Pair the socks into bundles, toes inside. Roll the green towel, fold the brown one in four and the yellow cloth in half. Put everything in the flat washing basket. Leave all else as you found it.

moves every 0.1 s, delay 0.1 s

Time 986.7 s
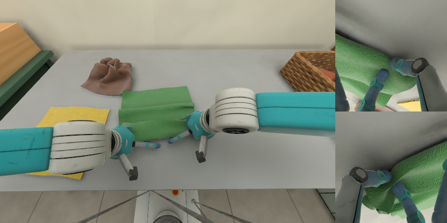C555 R519595300481593531451463579004t500491620i586500616m500508619r414500617e597525266 L468595289505592539486540409002t500505621i595500609m500490622r408500612e396530253 E500554

Ri494500503r502500501 Lt500481486i495500504m500529476r504500503
Ri495500503r501500500 Li495500504r505500503
Ri496500502 Li495500504r504500503
Ri496500502r503500501 Li494500504r505500503
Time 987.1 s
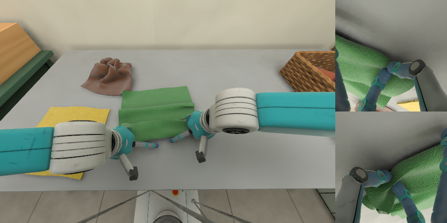C555 R519595300481593531451463579004t500491620i579500620m500508619r417500618e597525266 L468595288505592539486540409000t500500618i588500615m500495619r414500616e396530253 E500554

Ri497500501r505500503 Li494500504m500524480r505500503
Rr506500503 Lr503500502
Ri498500501r505500503 Li496500503m500525479r503500502
Rr503500501
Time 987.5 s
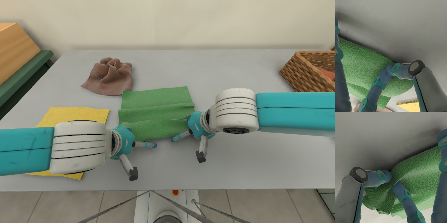C555 R519595300481593531451463579004t500491620i576500621m500508619r422500621e597525266 L468595288505592539486539409000t500501619i583500619m500494620r418500619e396530253 E500554

Rr502500501 L500497500498500500500t500489492i499500500m500520486r501500501e499497506
L500492500493500500500t500492495i502500499m500515490
Rr501500500 L500489500490500500500t500494496i504500498m500514491r498500499
L500489500489500500500t500500499i507500496m500506497r496500497
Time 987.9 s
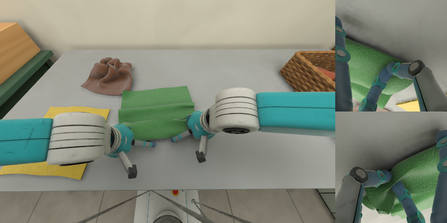C555 R519594300481593531451463579004t500491620i575500622m500508619r424500622e597525266 L468593288505594533486533407000t500502620i581500620m500494620r418500620e396528256 E500554

L500491500489501500500t500510503i509500493m500495502r491500493
L501493501489501500500t500512503m500491503
L500495501492500500500t500513503i511500491m500488503r486500489
Lm500491502
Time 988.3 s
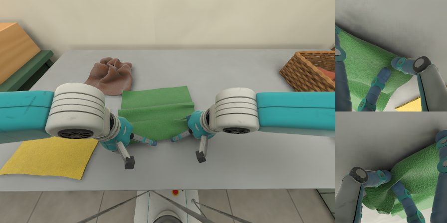C555 R519594300481593531451463579004t500491620i575500622m500508619r425500622e597525266 L468590288506598518485518403010t500512622i587500616m500489622r414500617e396526260 E500554

L500499500t500507500m500492500
R501501500 L500499501501500500500t500504500i503500497m500495500r497500497
L500499502t500505500m500494500
L500500502501500500500
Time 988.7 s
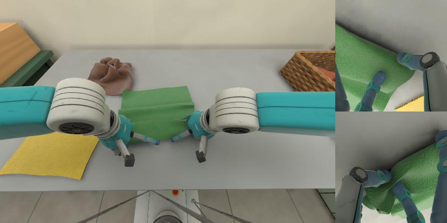C555 R519594300481593531451463579003t500491620i575500622m500508619r425500622e597525266 L468590288506598517486517403028t500521623i596500609m500479623r404500609e396525261 E500554

L500499502502500500500t500505500m500495500
L500499501m500496500
L500499501501500500500t500505500m500494500
L500499501501500500500t500504500
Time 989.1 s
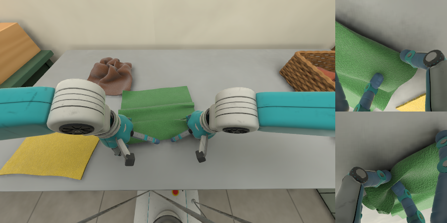C555 R519594300481593531451463579003t500491620i575500622m500508619r425500622e597525266 L468590289506598519486519403039t500526623i596500608m500474623r404500609e396525261 E500554

L500500501m500497500
L500502500
L500503500
L500505500
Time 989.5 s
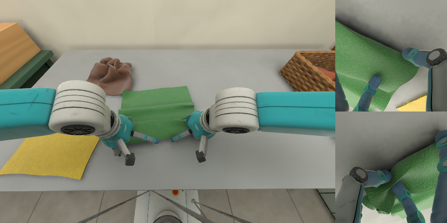C555 R519594300481593531451463579003t500491620i575500622m500508619r425500622e597525266 L468591290506598519486520403044t500529623i596500608m500471623r404500609e396526260 E500554

L500507499499500500500
L500508499
L500506500t500498499m500503499
L500503500501500500500t500492498i498500502m500511497r502500502
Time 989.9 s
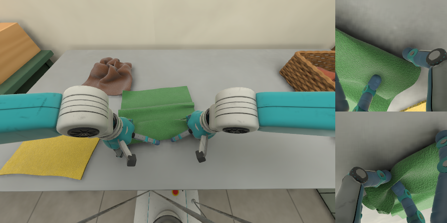C555 R519594300481593531451463579003t500491620i575500622m500508619r425500622e597525266 L468594290506598518486519403045t500529623i596500608m500471623r404500609e397526260 E500554

Lt500495500i501500500m500504500r499500500
L500501499501500500500m500503501
L500501499501500501500t500498501m500502501
L500501499502500501500m500503501
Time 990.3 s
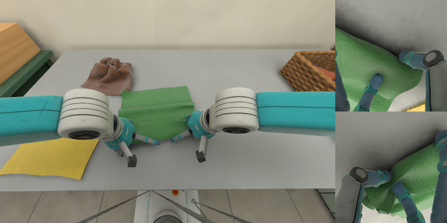C555 R519594300481593531451463579003t500491620i575500622m500508619r425500622e597525266 L468594290505598521486521403035t500523623i596500609m500475622r404500609e397527259 E500554

Lt500496501
L500501499502500500500t500497500i501500499m500504500
L499502499502500500500t500495500m500505500
L499502499502500500500
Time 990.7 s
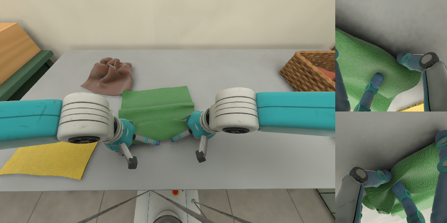C555 R519594300481593531451463579003t500491620i575500622m500508619r425500622e597525266 L468594290505597524486524404030t500519623i595500610m500476623r405500610e397527259 E500554

L500502499503499500500t500495500m500501500
L500502499504499501500t500491496i500500499m500514494r500500499
L499502498504500501500t500483490i498500502m500528485r502500502
L499501498504500500500t500478484i496500504m500536476r505500504
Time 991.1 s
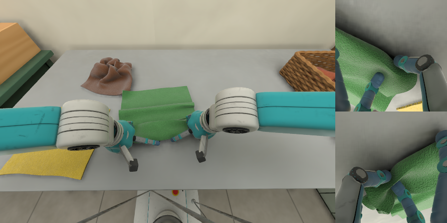C555 R519594300481593531451463579003t500491620i575500622m500508619r425500622e597525266 L468595290505595530486530406013t500509620i593500611m500483621r407500611e397528257 E500554

L499501499506500499500t500484488i495500504m500530480r505500504
L499502499507500500500t500487492i495500504m500526483r506500504e498501495
L499501498506500500500i495500504r505500504
L499501499r505500504
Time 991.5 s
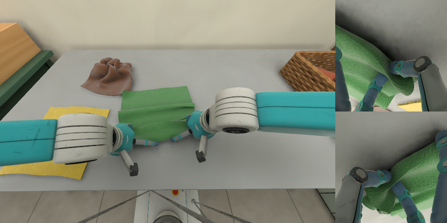C555 R519595300481593531451463579003t500491620i575500622m500508619r425500622e597525266 L468595290505593538486538408006t500506618i589500615m500487619r412500616e397529255 E500554

Lt500486490i497500502m500527481r505500503
Lr502500501
hold
Li499500501
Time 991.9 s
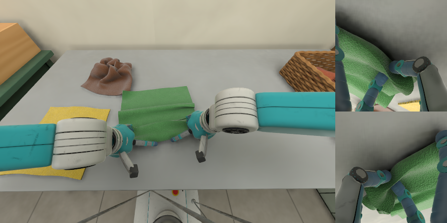C555 R519595300481593531451463579003t500491620i575500622m500508619r425500622e597525266 L468595290506592539486539409005t500506618i585500617m500487620r420500620e396529255 E500554

Li498500501
Lt500486490i499500501
hold
hold
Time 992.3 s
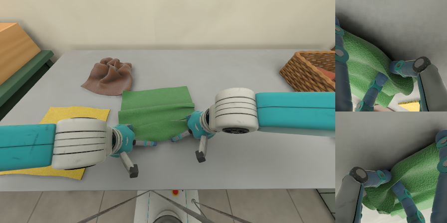C555 R519595300481593531451463579003t500491620i575500622m500508619r425500622e597525266 L468595290506592539486539409005t500505618i583500619m500487620r420500620e396529255 E500554

R502498498498501498500 L499497499498500501500
R502495495497502497500 L499494497496501502500
R501494493497503496500 L500493495494501503500
R501493491497503496500 L501492494494501503500
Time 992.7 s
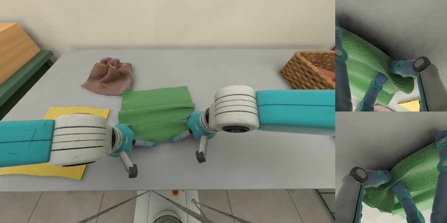C555 R519593298485595529452467581002t500491619i575500622m500507618r425500622e596525266 L468593288504594534484534407005t500506618i584500619m500487620r420500620e397528256 E500554

R501494490497502497500 L502493493495501503500
R501495489497502497500 L502494492495501502500t500485490
R501496487498502498500 L502496490496501501500
R502497485499502499500 L503497488498502501500m500527480
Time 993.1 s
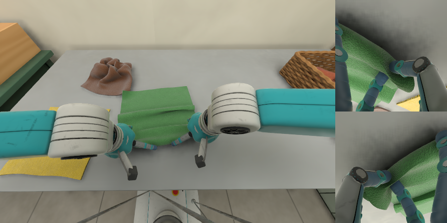C555 R520591294489596526453472584002t500491619i575500622m500506618r425500622e596526266 L469591285502596528482528406005t500506619i584500619m500488620r420500620e398528257 E500554

R503498481499502499500 L503498484499502501500t500485489
R504498479499503499500 L504498483499502500500
R504498477499503499500 L504498482499502500500
R504498476499502499500e505504491 L504498481499502500500e501503497
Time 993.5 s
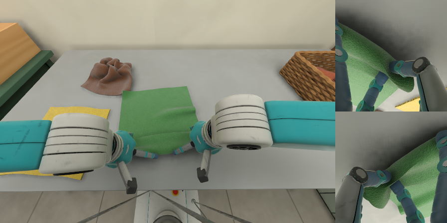C555 R522591285491597524456474586002t500491620i575500622m500506618r425500622e597528261 L471591278502597526479525406005t500506619i584500619m500488620r420500620e399530255 E500554

R504498477499502500500e505503492 L504498481499502500500
R504498478499502500500 L503498483499503500500t500484489
R504498478499502499500 L503498482498503501500
R503498477499502499500 L503498481
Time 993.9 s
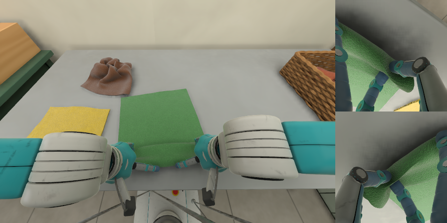C555 R523590275493597523458476588002t500491620i575500622m500506618r425500622e599530257 L472590270502597524475523406005t500506619i584500619m500488620r420500620e399531253 E500554

R503498477499502499500 L503498481499502500500
R503497478498502500500 L503497482499502500500m500528479
R502496484498502500500 L502496487498502501500
R502496489498502499500 L502496491497502501500t500484488
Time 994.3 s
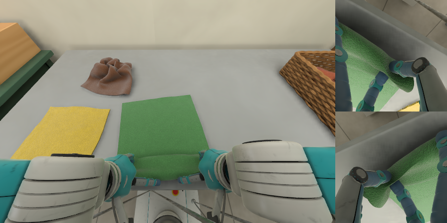C555 R525590266494598521461478590002t500491620i575500622m500506618r425500622e600532253 L473590263502598521473521406004t500506619i584500619m500488620r420500620e400533251 E500554

R501495495494502497500 L501495496494501502500
R499492499489502495500t500517488 L501492500489499503500
R499489503487501495500 L501489503487498504500
R499487504488501495500 L501488504488499504500e508496514
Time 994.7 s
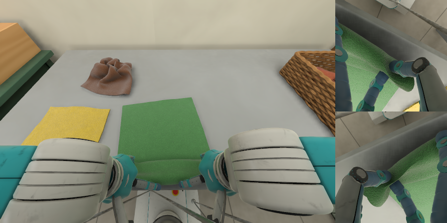C555 R525587265500600508462493592002t500491620i575500622m500506618r425500622e597532255 L474587262498600508473507404004t500506619i584500619m500488620r420500620e402532254 E500554

R500491502493501497500 L500491502492500502500
R499496500m500478483 L499496500497500501500
Rt500518488
L500499499
